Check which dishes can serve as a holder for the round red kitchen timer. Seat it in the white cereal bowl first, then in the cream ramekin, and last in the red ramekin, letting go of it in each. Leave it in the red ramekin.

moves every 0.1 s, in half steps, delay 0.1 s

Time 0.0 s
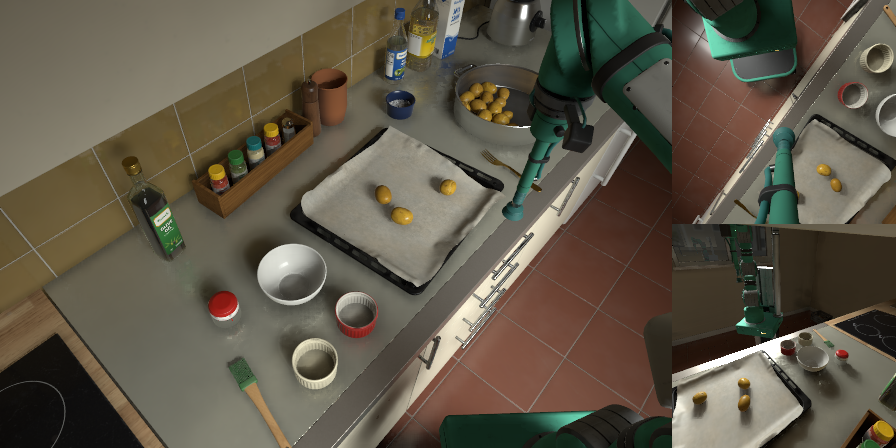C551 R568645374500600500400500497040e603593287

hold
R493502500
R480510500
R457522501
R433534503
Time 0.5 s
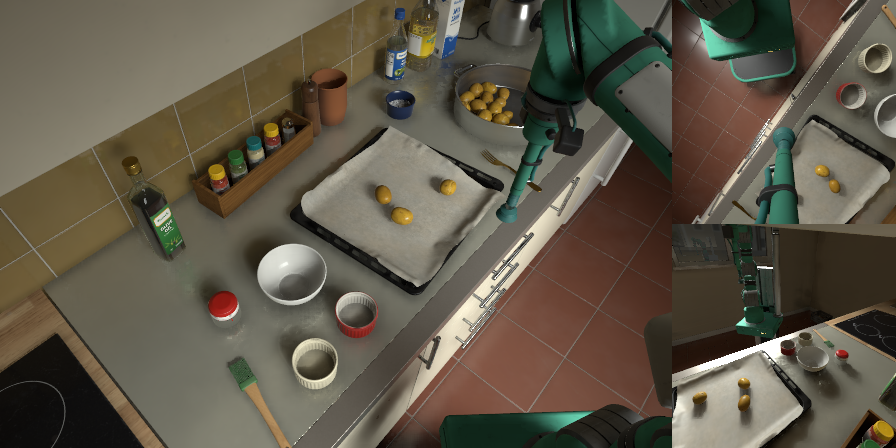C551 R565647374500600500400500497040e603593288

R416542503
R408546504
R404548502
R404548502
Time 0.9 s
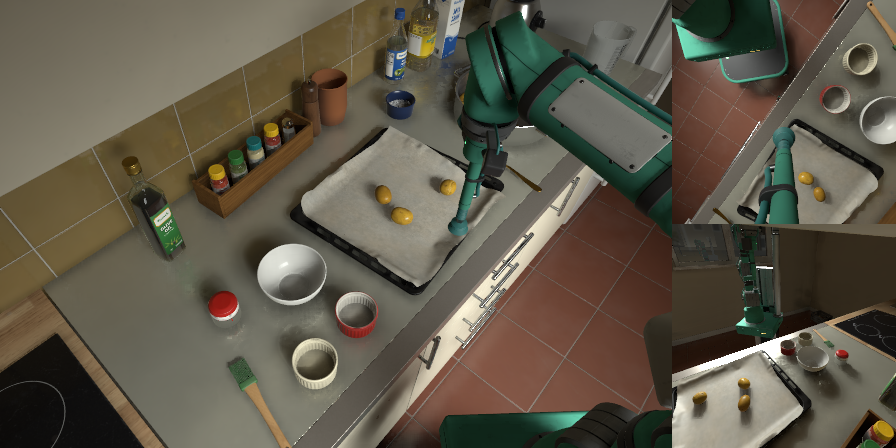C551 R546656374501600500400501497040e600593295

R406548503
R406548503
R406548503
R405548505
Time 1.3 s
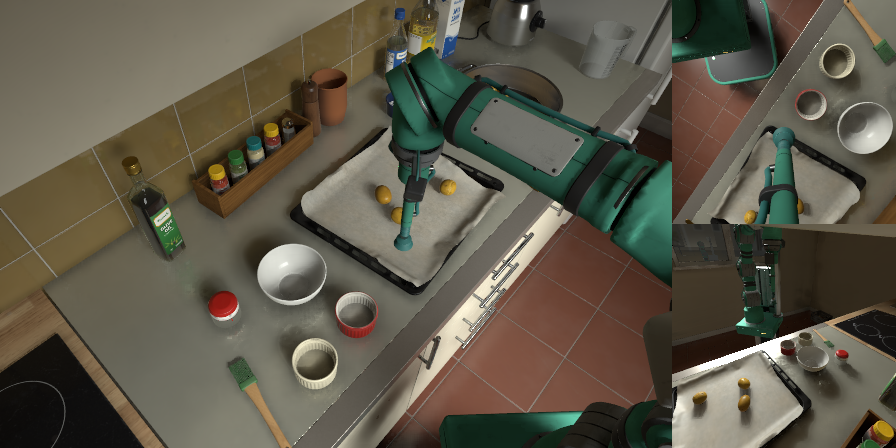C551 R525667375502600500400502497040e592594304

R405548505
R406548503
R406548503
R406546503
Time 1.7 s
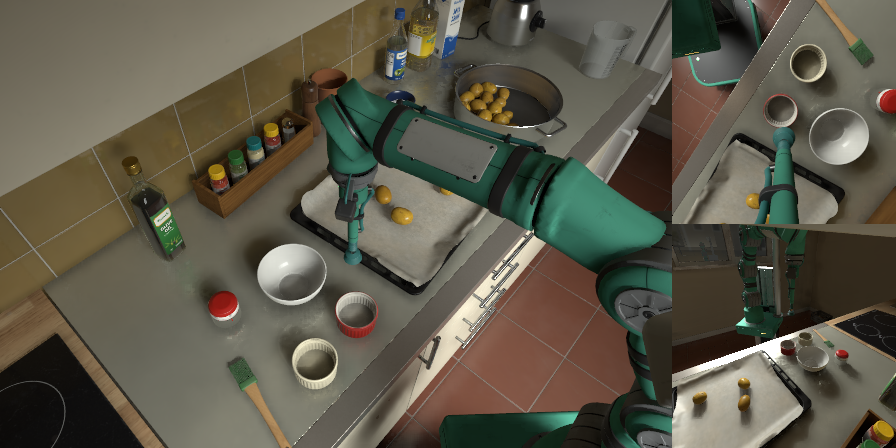C551 R504678375502600500400502497040e579598313

R406546503
R406546503
R406548503
R406548503
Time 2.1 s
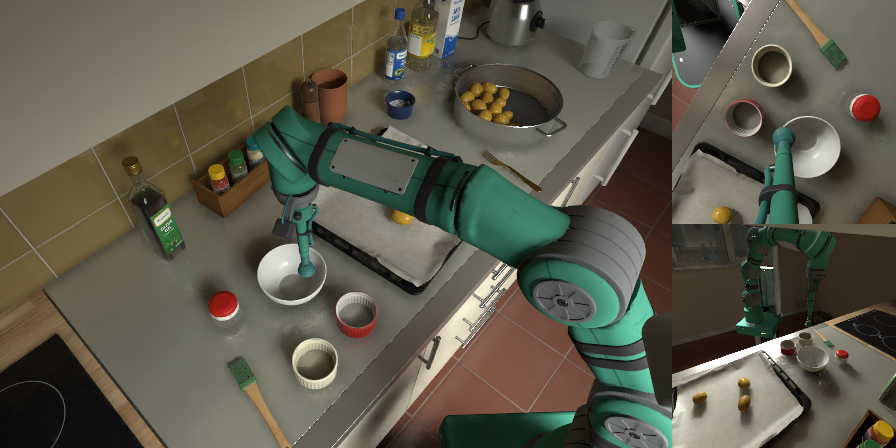C551 R482689376501600500400501497040e563605321

R407546501
R409546503
R410544504
R416542503
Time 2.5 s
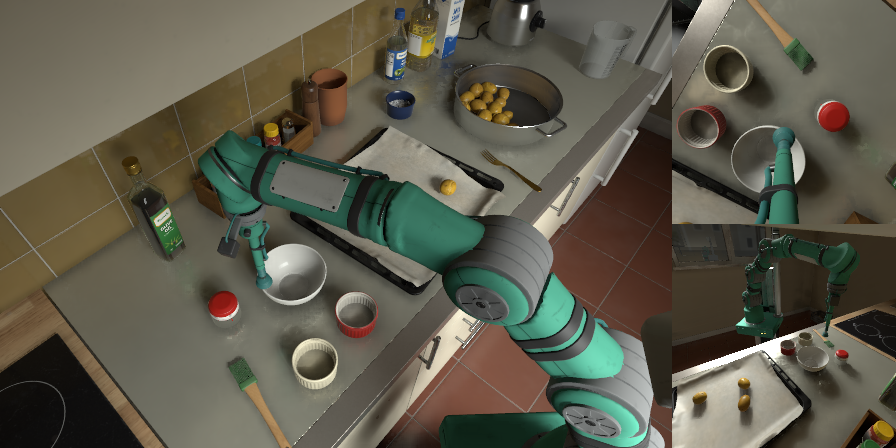C551 R461700376501600500400501497040e546616328

R423538503
R432534502
R443528500
R462518502
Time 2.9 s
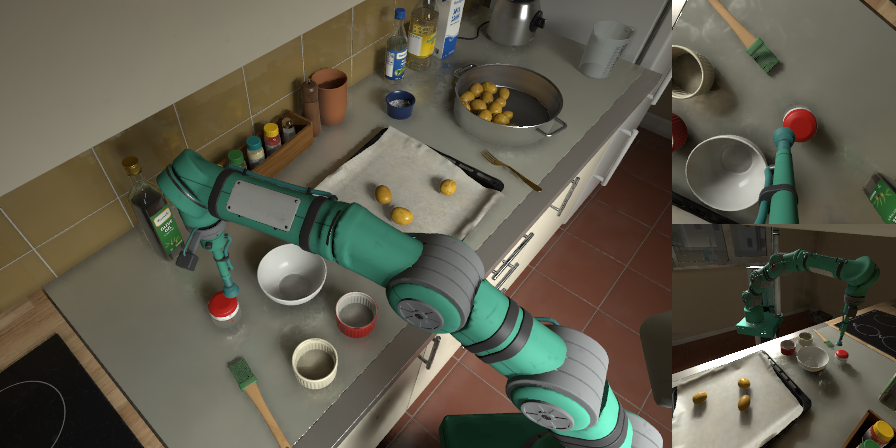C551 R445709377501600500400501497040e531630332

R480508500
R493500500
hold
hold
hold
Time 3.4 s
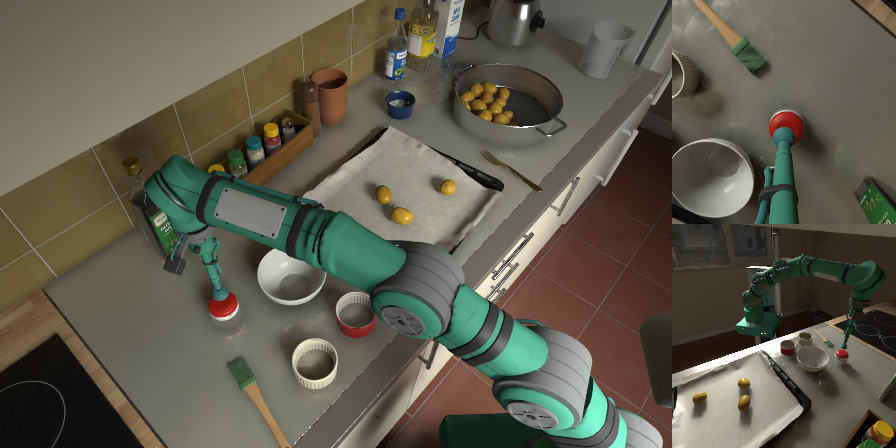C551 R440711377500600500400500497040e526636333

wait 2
R504496501
hold
R503496500
hold
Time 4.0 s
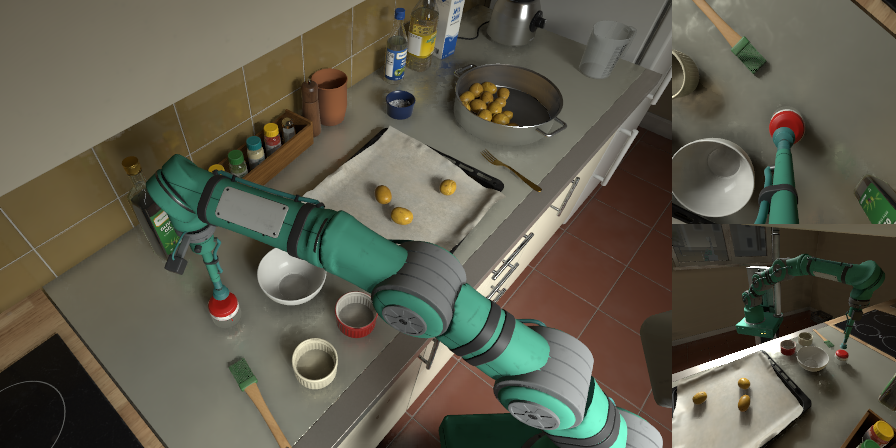C551 R441711377500600500400500497040e527636333

hold
R498512499
R494526498500500500460
R494532498
R497528500
R502522501
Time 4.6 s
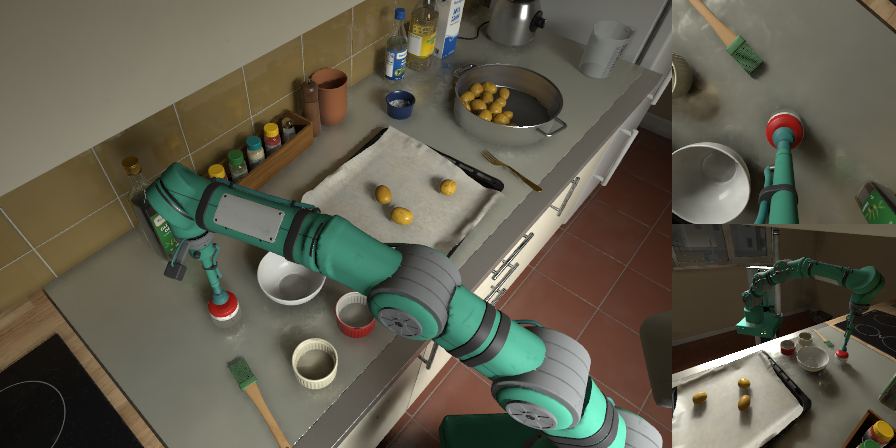C551 R439716377501600500400501497040e525638333

R503516500
R503508500
hold
hold
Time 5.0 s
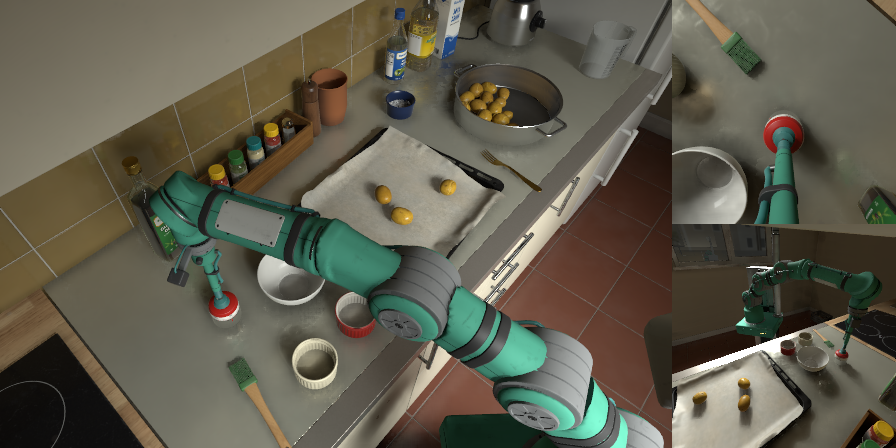C551 R439719377500600500400500497000e525638333

R502488501
R502468501
R503436502
R509418504
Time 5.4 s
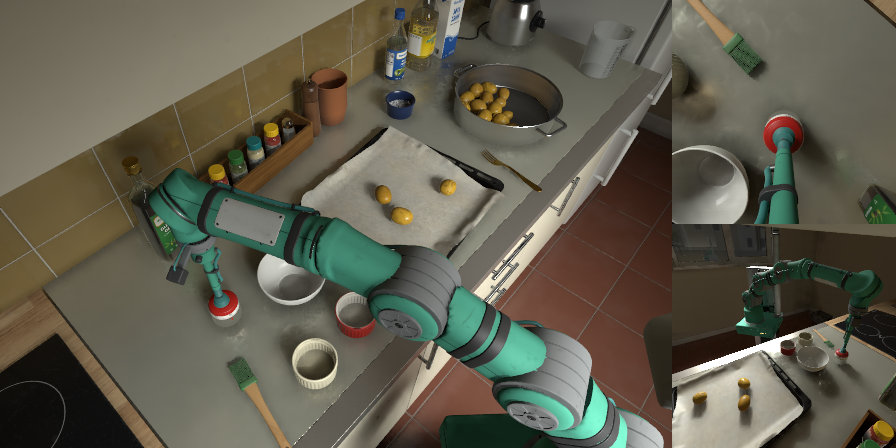C551 R440716377500600500400500497000e525638333

R527420515
R547440524
R568464535
R584484541
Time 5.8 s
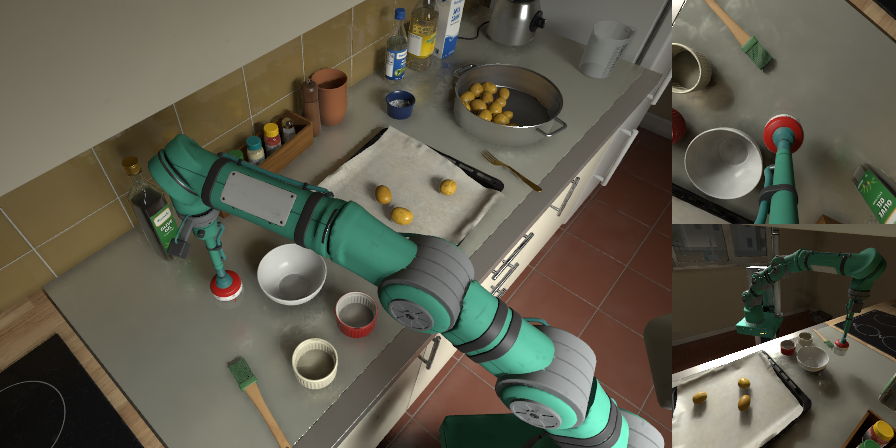C551 R445701380500600500400500497000e530632334

R591494545
R589496545
R578498540
R564500532
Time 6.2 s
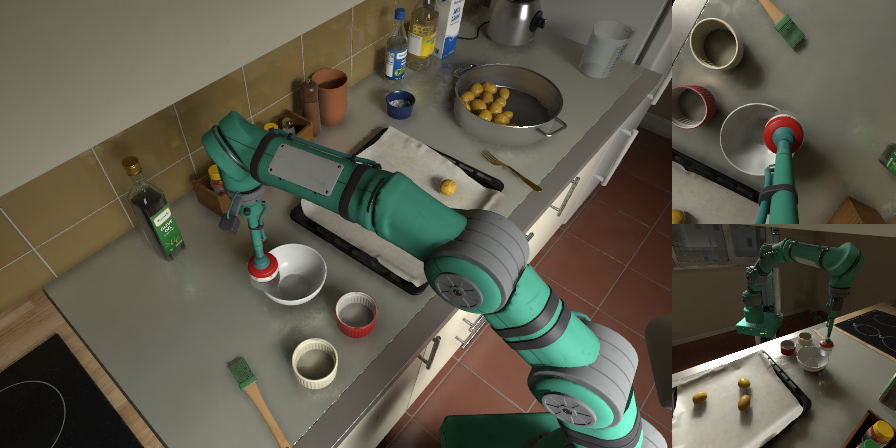C551 R464699389499600500400499497000e543620335

R545498523
R527498515
R511498508
R503498502
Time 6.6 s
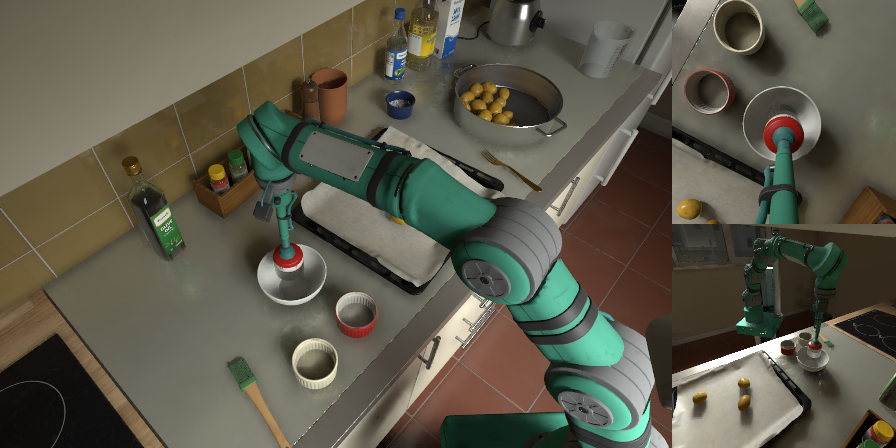C551 R474699394500600500400500497000e550617335

hold
hold
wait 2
R500498503
R498500503
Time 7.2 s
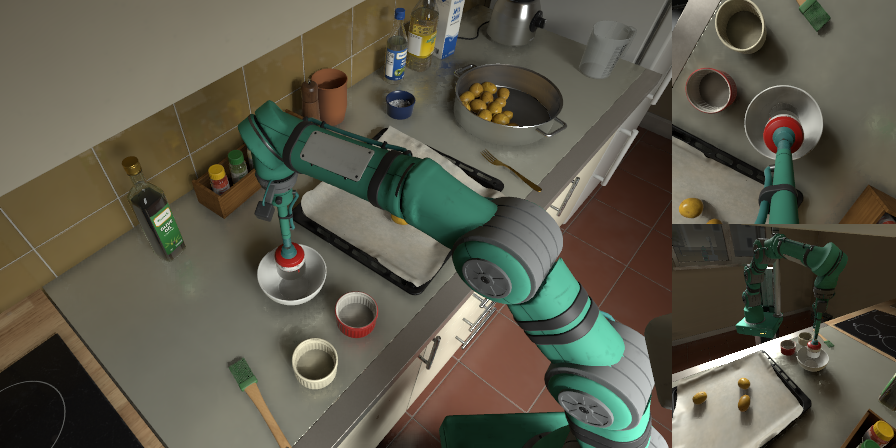C551 R475699394500600500400500497000e550616335

hold
hold
hold
R502514501
R503532500
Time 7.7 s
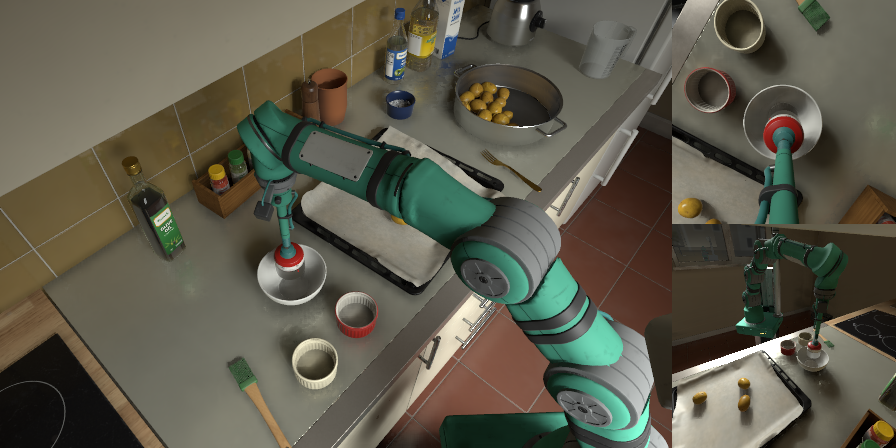C551 R474699394500600500400500497000e550617335

R502550501
R502558501
R502556501
R502544501
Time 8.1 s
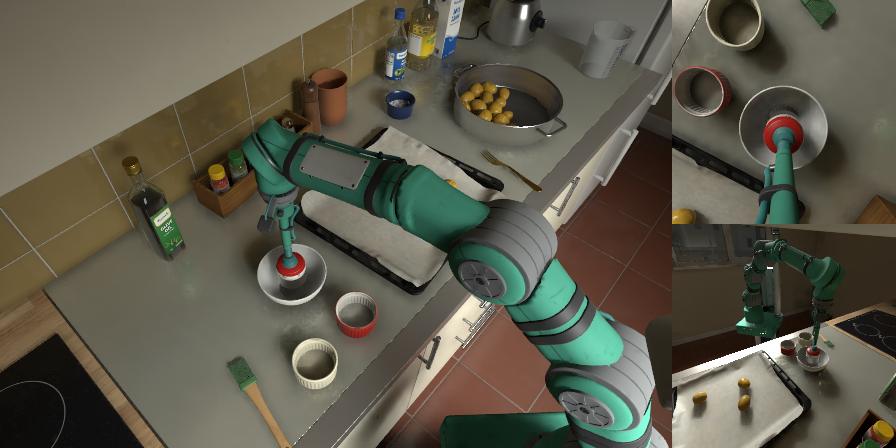C551 R475710394501600500400500497000e549619336

R500530503
R500516503
R500506500
hold
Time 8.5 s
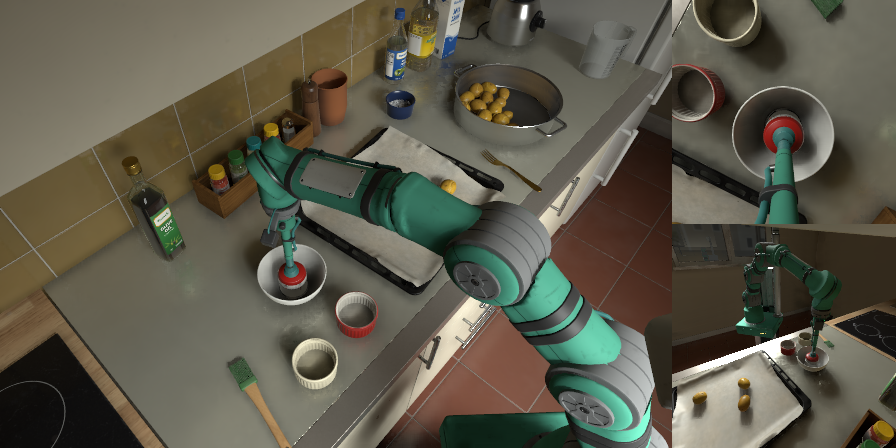C551 R475717395500600500400500497000e548620336

hold
R502502501500500500530
hold
hold
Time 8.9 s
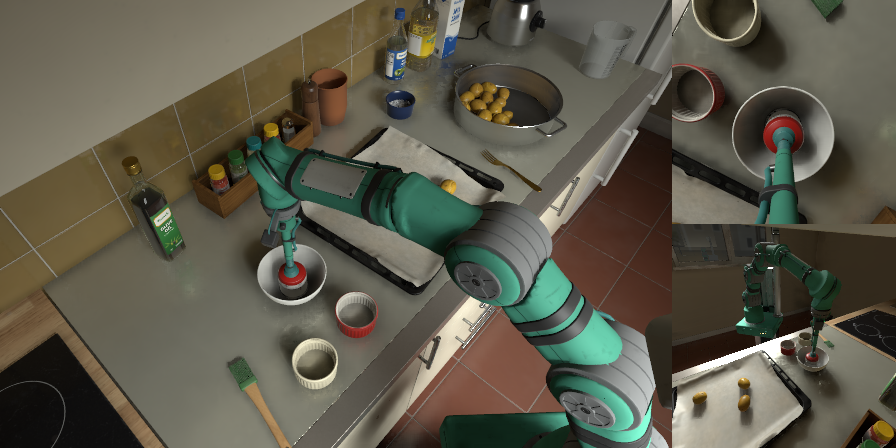C551 R475717395500600500400500497000e548620336

hold
hold
hold
R501490498
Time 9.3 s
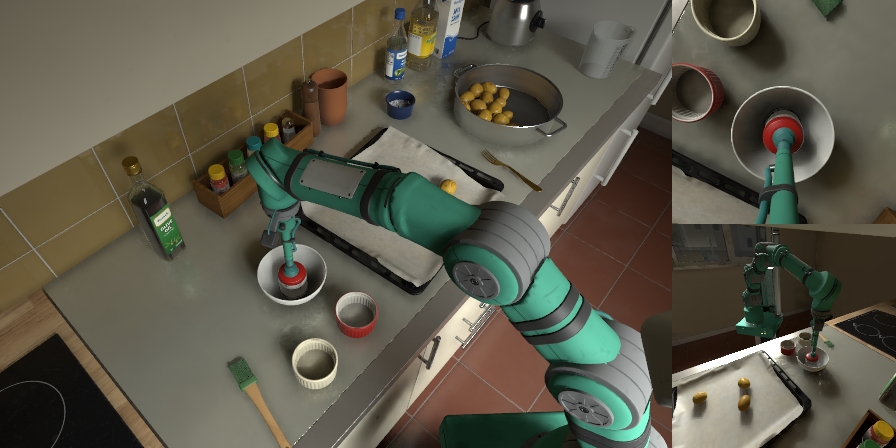C551 R474718395500600500400500497040e548620336

R501476498
R503460500
R503450500
R503460500
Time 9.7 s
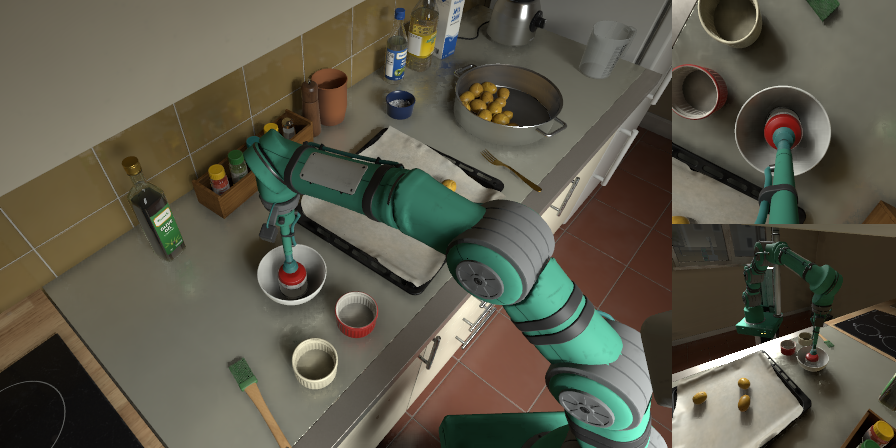C551 R474712395500600500400500497040e549619336

R503480500
hold
R501498498
hold
hold
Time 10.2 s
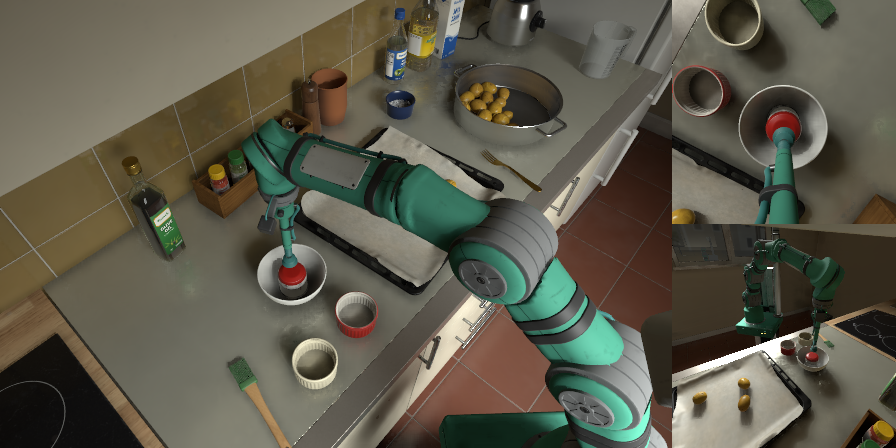C551 R474708395500600500400500497040e549618335

hold
R504496498
hold
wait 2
R503514500
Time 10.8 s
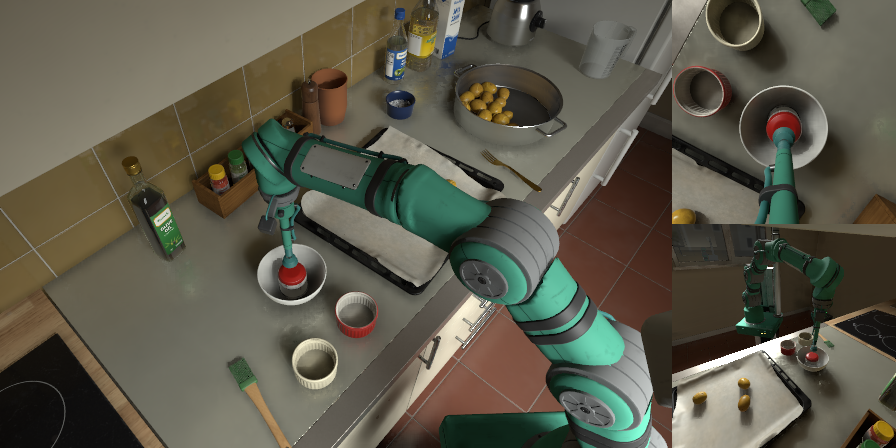C551 R475708394500600500400500497040e550618335

R502530501500500500460
R502536501
R502532501
R503524500
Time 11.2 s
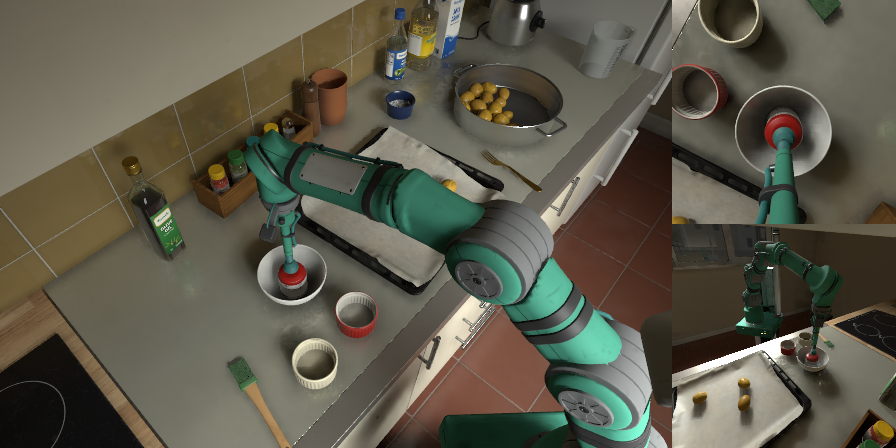C551 R475714395500600500400500497040e549619336

R503518500
hold
hold
R501488498
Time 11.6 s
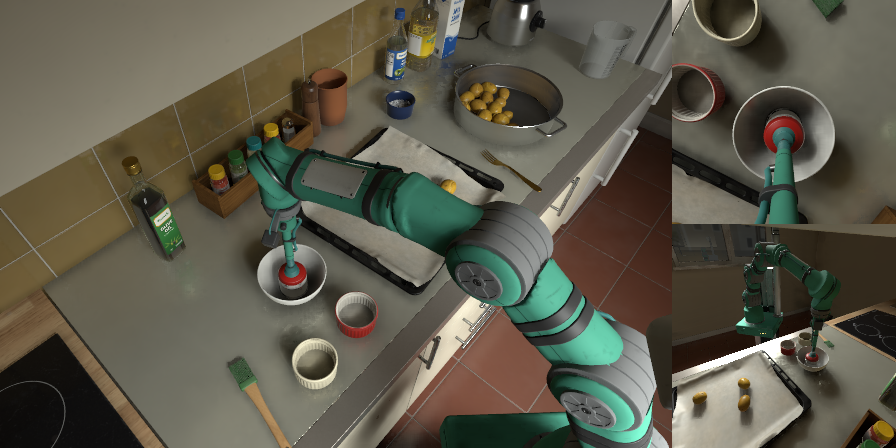C551 R475717395500600500400500497000e548620336

R501468498
R500438500
R503422492
R508428472
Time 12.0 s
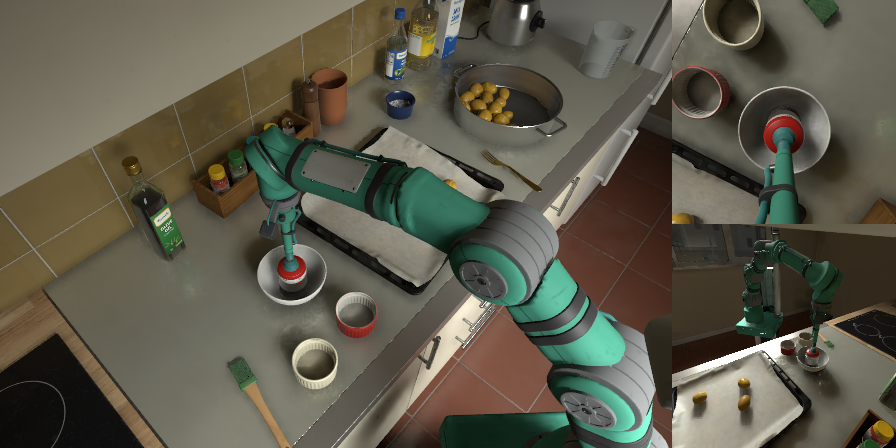C551 R475708394500600500400500497000e549618335

R515448446
R522472422
R527490408
R530498401
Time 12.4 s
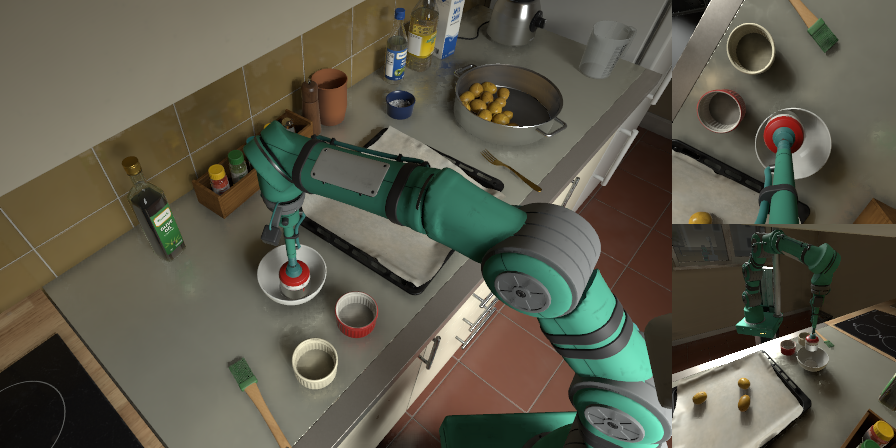C551 R479699380500600501400500497000e556610327

R529498400
R529498402
R526502407
R522510422
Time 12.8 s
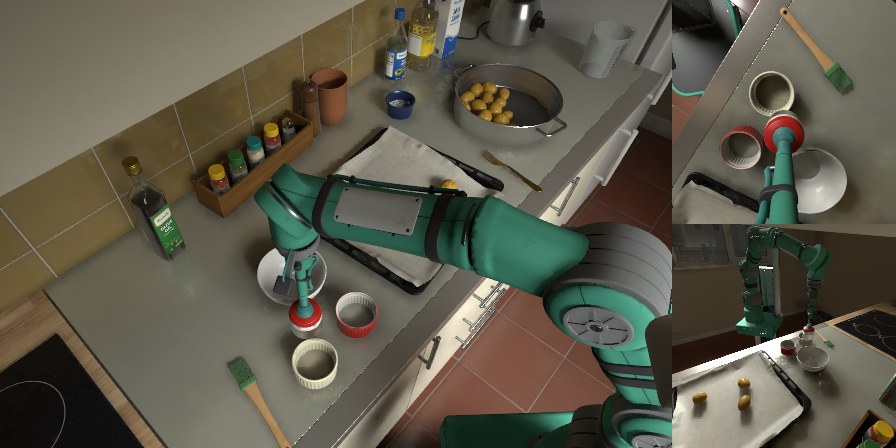C551 R485699359500600501400500497000e567603314

R518520441
R511522468
R504518488
R500510497
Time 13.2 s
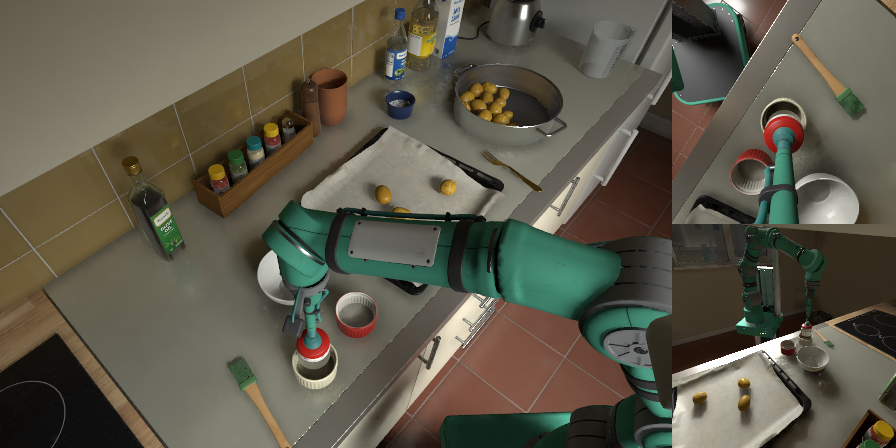C551 R488704347500600501400500497000e572601308

R500504500
hold
hold
hold
hold
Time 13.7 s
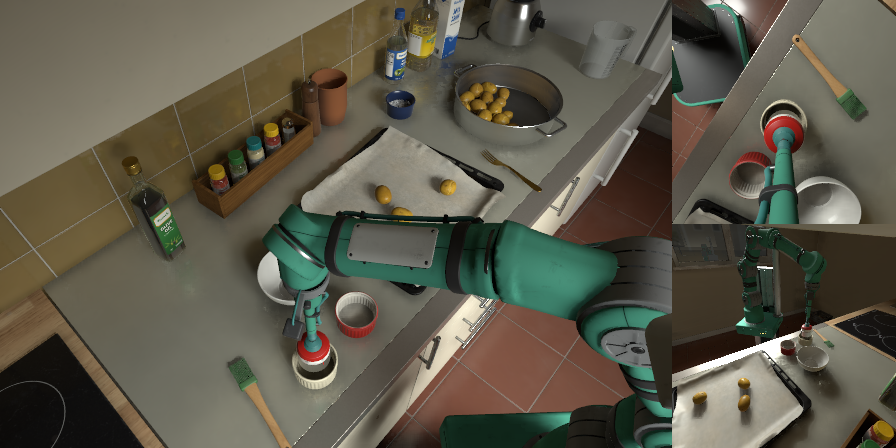C551 R488705347500600500400500497000e572601309

R500498503
R499498504
hold
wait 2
R500510500
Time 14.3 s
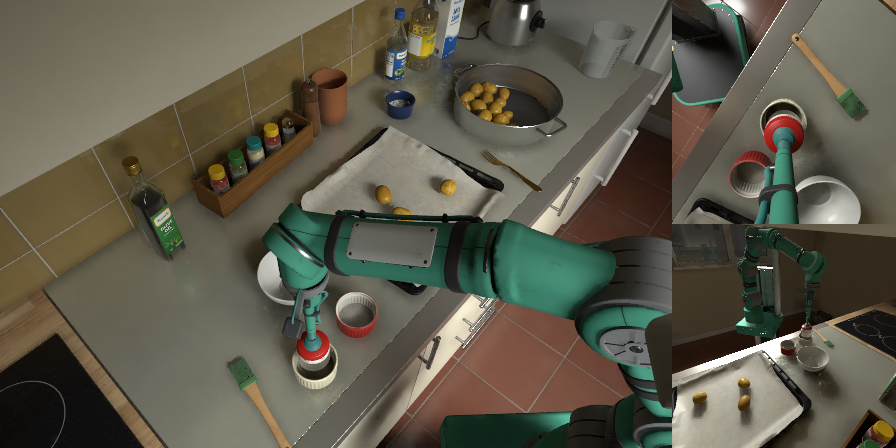C551 R488705348500600500400500497000e572601309

R502522501
R502534501
R502538501
R500536500
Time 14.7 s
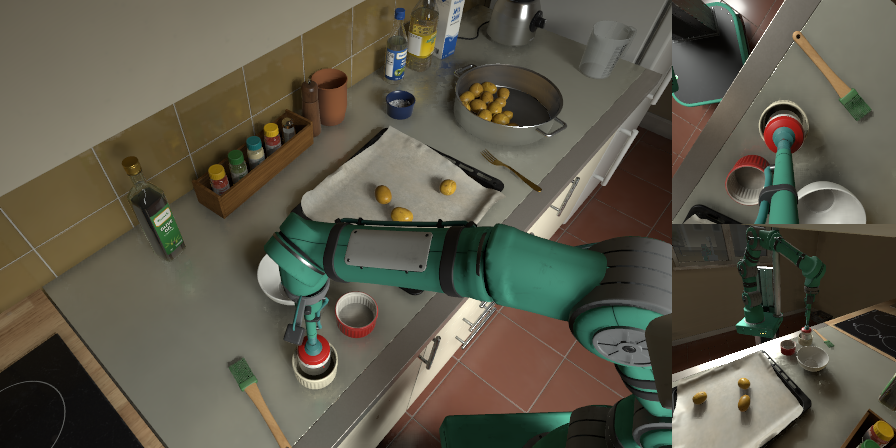C551 R488711347500600500400500497000e571602309

R500528500
R502520501
R500512503
R500506503
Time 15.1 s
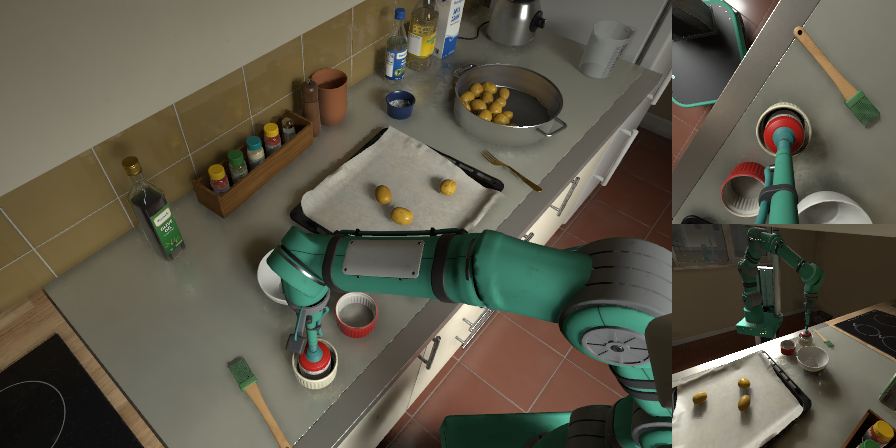C551 R488717347500600500400500497000e569604310

hold
hold
R500502500500500500530
hold
hold
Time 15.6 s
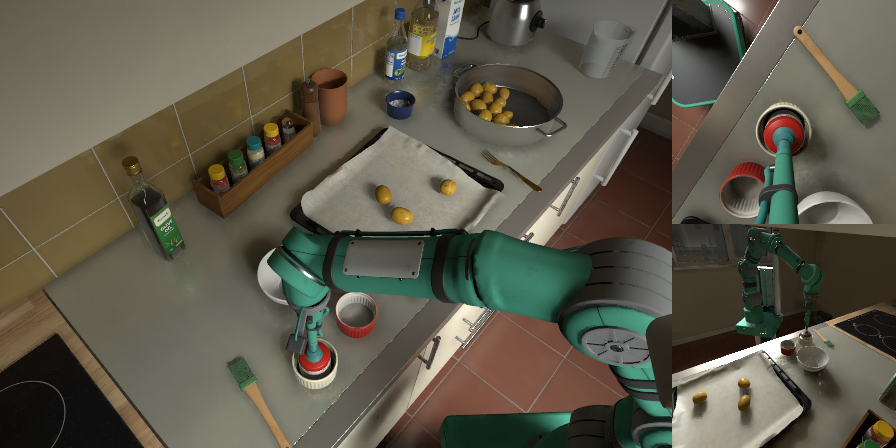C551 R488717347500600500400500497000e569604310

hold
R502500501
hold
R502490501
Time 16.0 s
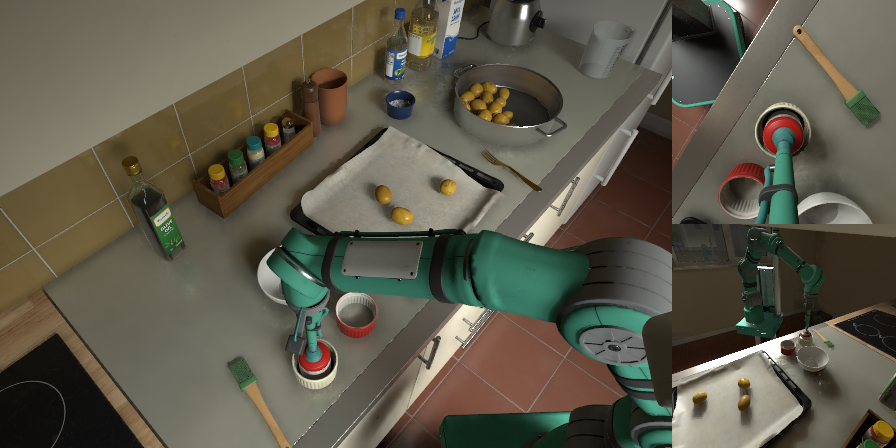C551 R488718347500600500400500497040e569604310

R503474500
R503460500
R503452500
R502460501
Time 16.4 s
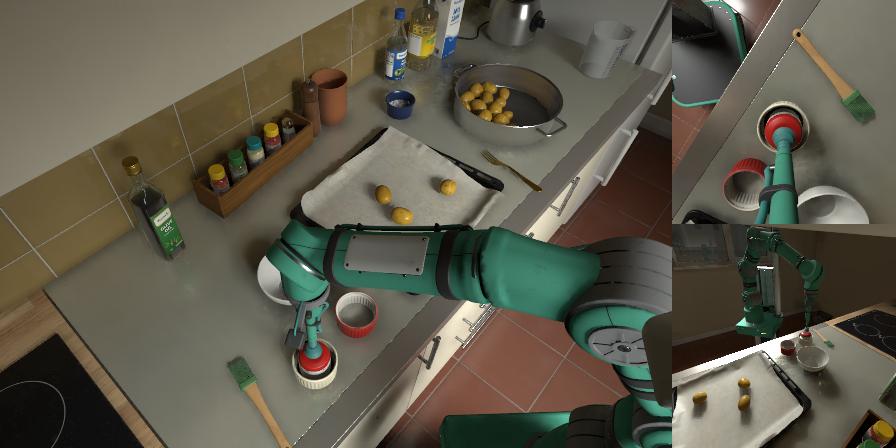C551 R488712347500600500400500497040e570603309

hold
hold
hold
hold
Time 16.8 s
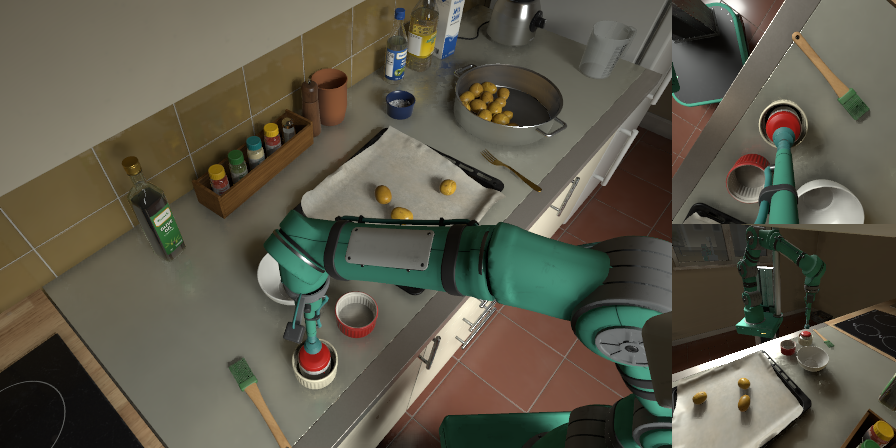C551 R488708347500600500400500497040e571602309

hold
R503496500
hold
hold
R503498500
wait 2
R503514500
R502530501500500500460
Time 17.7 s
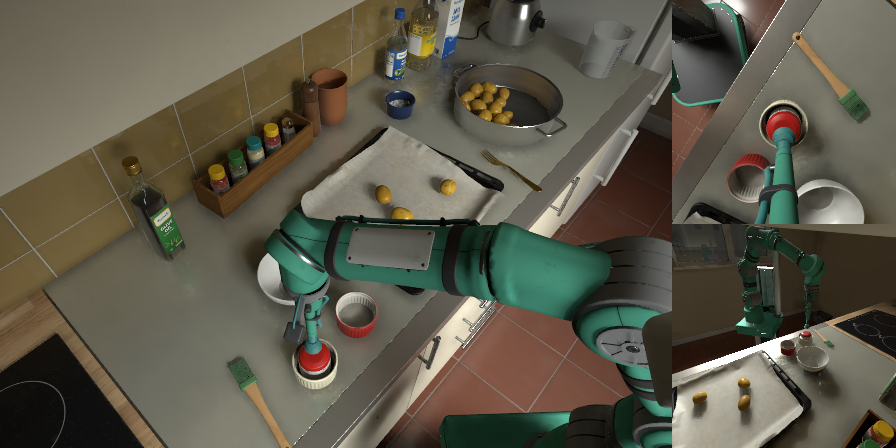C551 R488708347500600500400500497040e572602309

R500536500
R501532498
R503526500
R502518501
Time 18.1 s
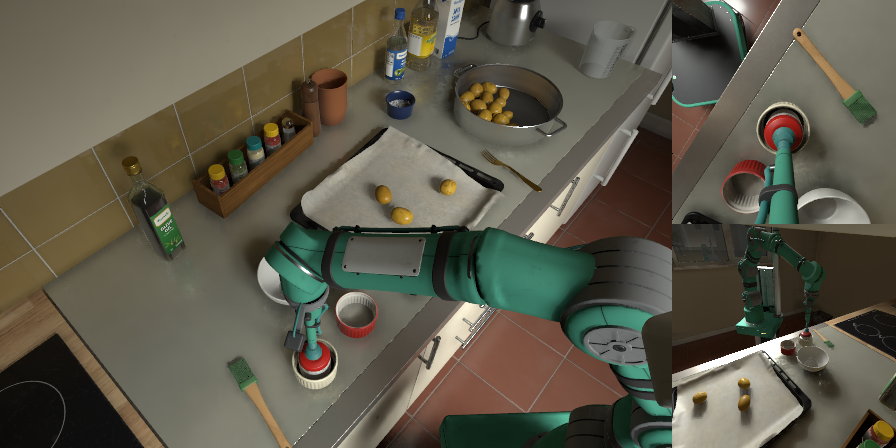C551 R488715347501600500400501497000e569603310

R502508501
hold
hold
R502486501
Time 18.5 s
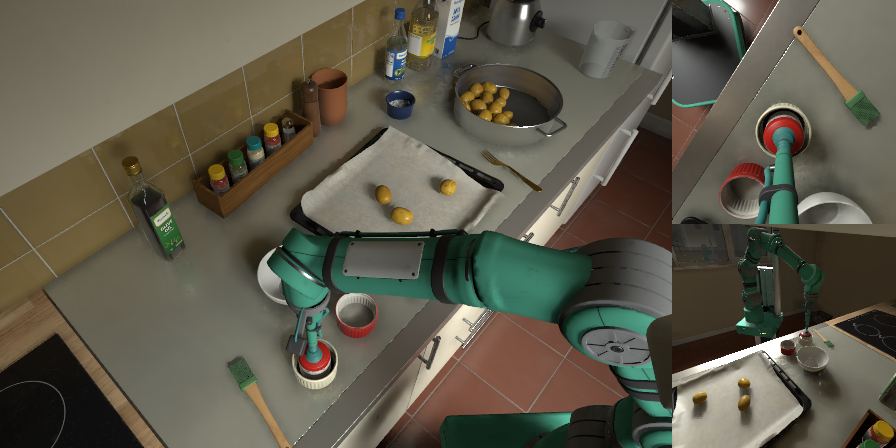C551 R488717347500600500400500497000e569604310

R502466501
R500440503
R502430504
R506442509
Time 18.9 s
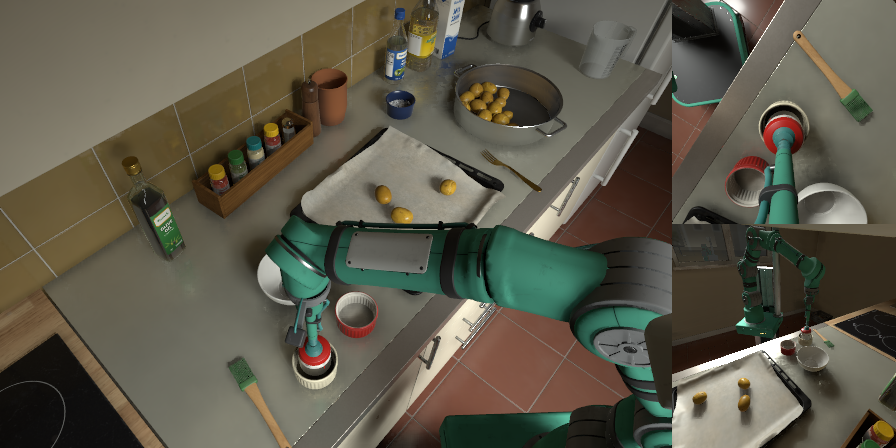C551 R488708347500600500400500497000e571602309

R511464518
R530482540
R548492563
R561496579
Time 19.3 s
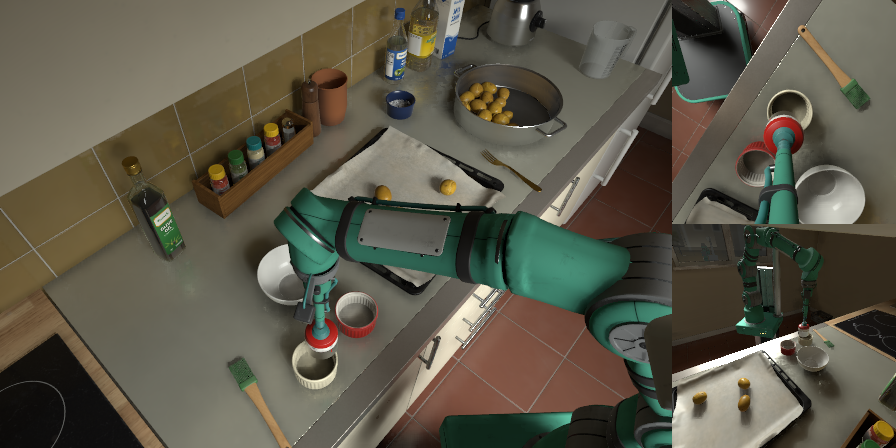C551 R493702353500600500400500497000e574600309

R563500583
R557504574
R545508560
R530512540
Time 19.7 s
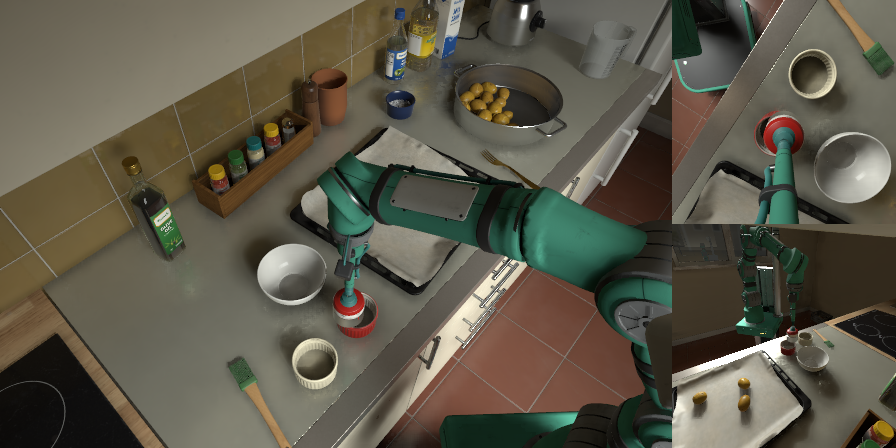C551 R506702370499600500400499497000e578600312

R515514521
R506508509
hold
hold
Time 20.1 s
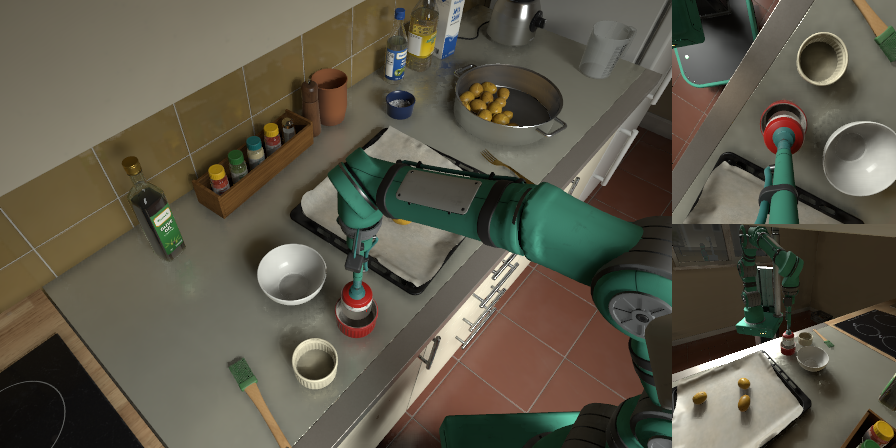C551 R509705374500600500400500497000e579600314

R500498500
hold
hold
hold
R499500502
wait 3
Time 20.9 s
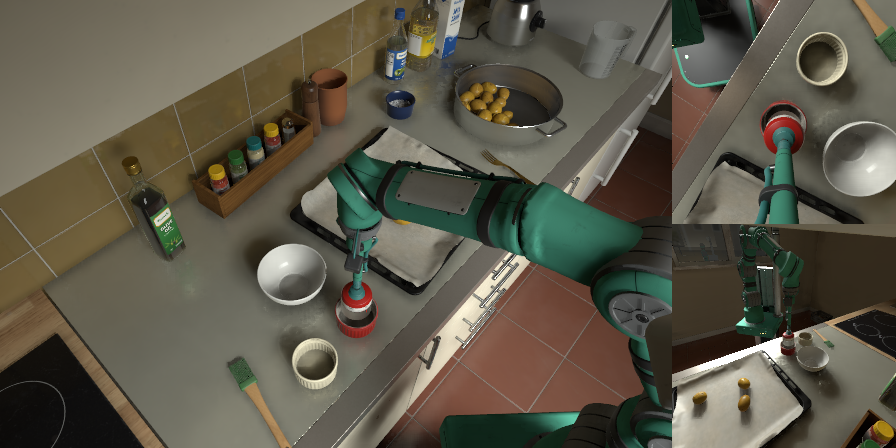C551 R509705374500600500400500497000e578600314

R502508501
R503522502
R503534502
R500540503
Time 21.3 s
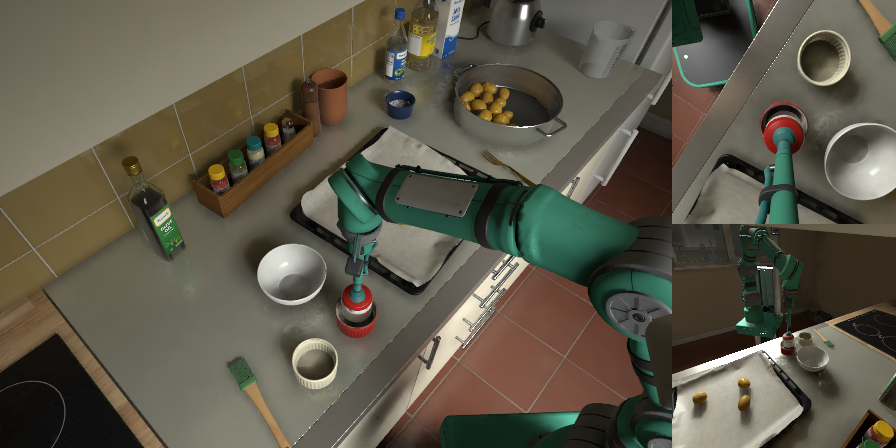C551 R509708374500600500400500497000e578601314

R499536502
R500528500
R502520501
R500512503
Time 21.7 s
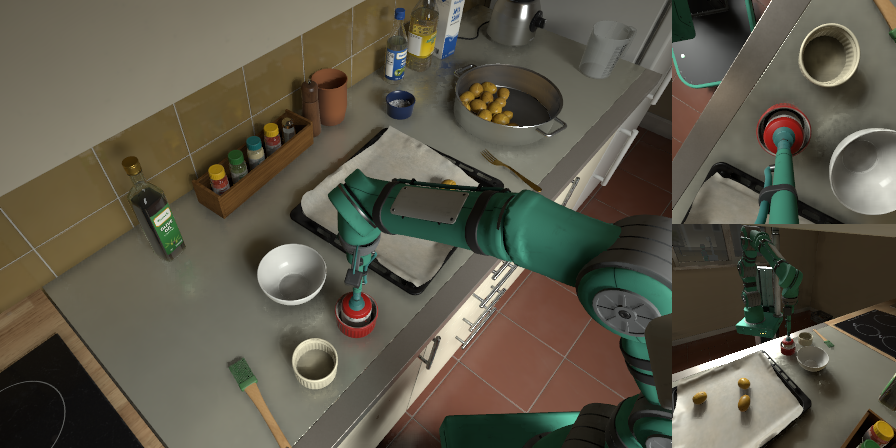C551 R509716374500600500400500497000e576602316

R500506503
hold
hold
R500504500500500500530
hold
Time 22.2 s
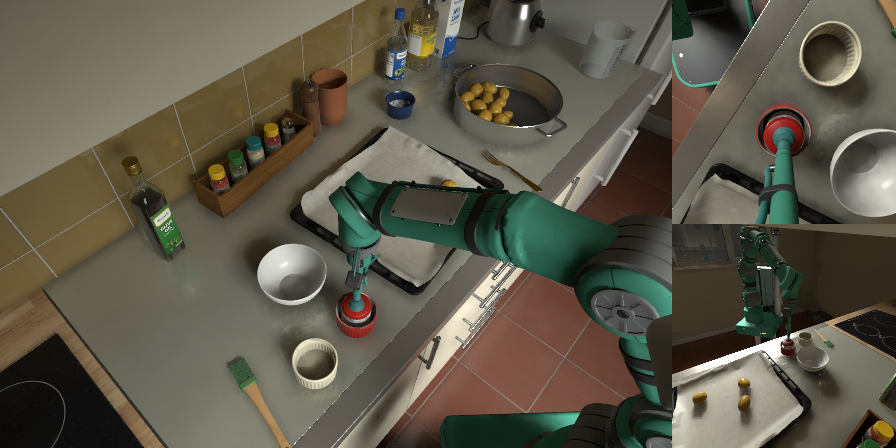C551 R509717374500600500400500497000e576603316

hold
hold
hold
hold
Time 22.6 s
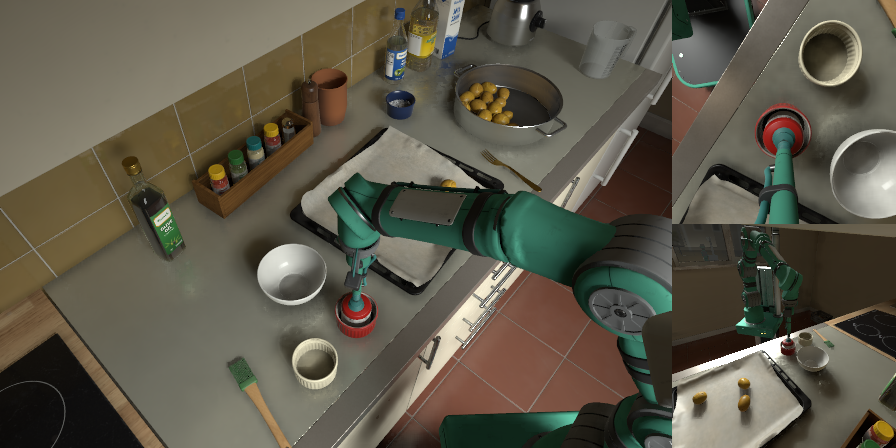C551 R509718374500600500400500497040e576603316

R503492500
R503482500
R502464501
R502442501
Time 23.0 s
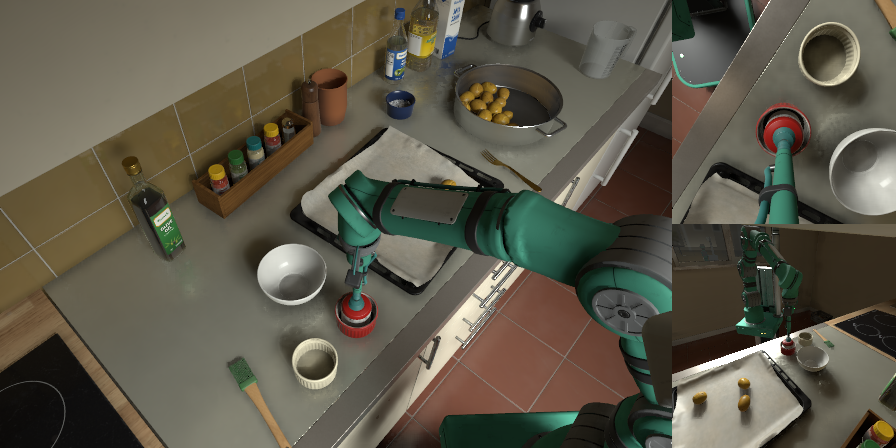C551 R509715374500600500400500497040e576602316

R503426500
R501418498
R500422500
R503436500
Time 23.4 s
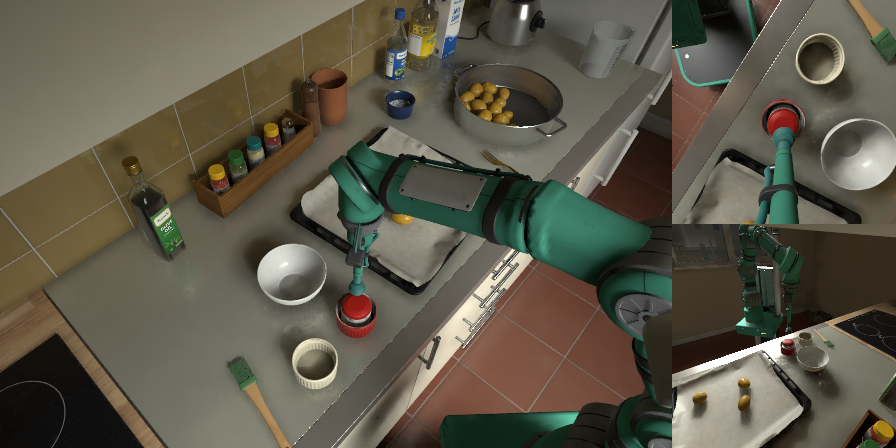C551 R509699374500600501400500497040e580600313

R502454501
R502470501
R502482501
hold
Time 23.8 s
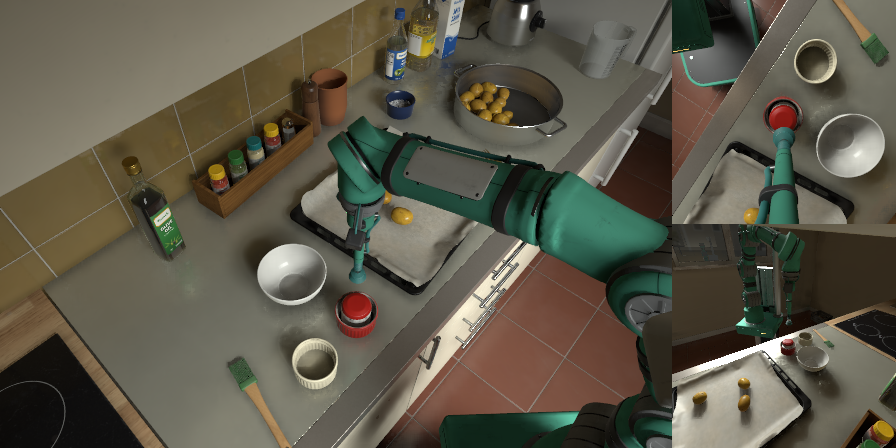C551 R509690374500600500400500497040e581598312

hold
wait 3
R504498498
hold
hold
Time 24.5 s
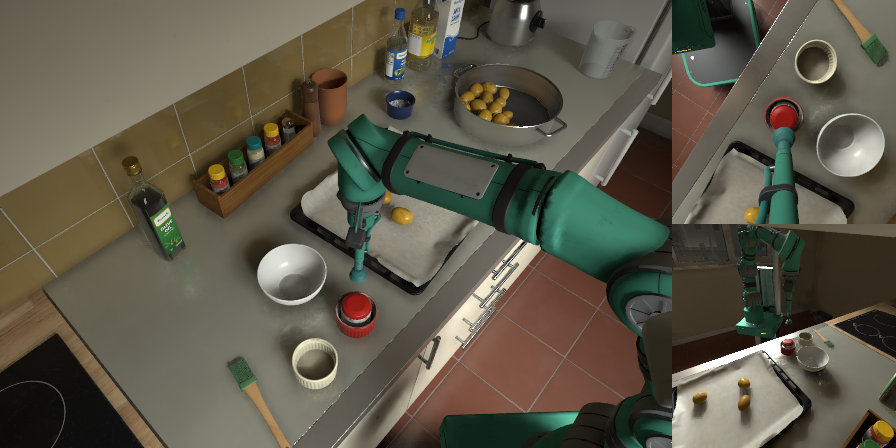C551 R509690374500600500400500497040e581598312

hold
hold
hold
hold
